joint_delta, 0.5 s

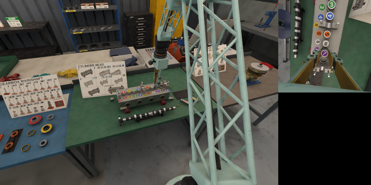R joints 13 42 102 0 37 77, 790 -174 982, 0 0 -100, 100 1 0, 30. Torso joints 186. Base. Head -16 43. Camera 59 187 1621, 70 -20 -68, -28 -96 0

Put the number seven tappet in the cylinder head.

R500513504500482500490 B500500500
